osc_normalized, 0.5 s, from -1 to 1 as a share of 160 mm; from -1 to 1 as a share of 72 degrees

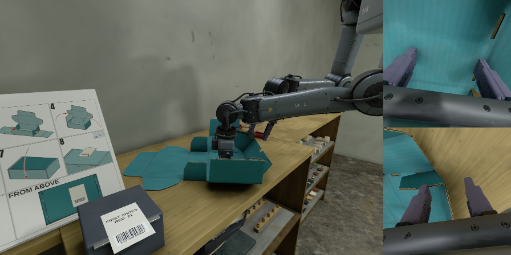R 384 -69 87, 27 6 -96, -94 -20 -27, 55. L 496 136 15, 4 1 -100, -21 98 0, 94. Base. Camera 416 756 349, 29 -92 -28, -95 -30 -1

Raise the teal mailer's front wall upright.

[0.259, 0.053, -0.024, 0.010, -0.055, -0.001, -0.17, 0.000, 0.000, 0.000, 0.000, 0.000, 0.000, -1.00, 0.000, 0.000, 0.000]
